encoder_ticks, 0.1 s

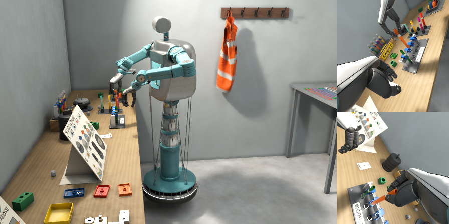R joints 70 -3 -76 89 31 -91 68, 454 117 1081, 0 0 -100, 97 24 0, 7, tips 16 36 124, 22 58 125, 4 57 125. L joints 64 80 -74 112 92 -44 -19, 419 332 1052, 0 0 -100, -71 71 0, 23, tips 15 -28 124, 21 -66 126, 4 -66 125. Torso joints 432. Base. Camera 937 2237 1639, -36 -88 -31, -92 38 0
2844,2008,1178,3064,2401,1012,2825,7,16,36,124,22,58,125,4,57,125,2771,2964,1205,3319,3099,1544,1830,23,15,-28,124,21,-66,126,4,-66,125,432,0,0,2048

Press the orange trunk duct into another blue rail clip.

2857,2015,1154,3061,2416,1034,2844,0,16,41,123,21,55,124,4,55,124,2771,2964,1206,3318,3101,1543,1829,23,15,-28,124,21,-66,125,4,-66,125,431,0,0,2048
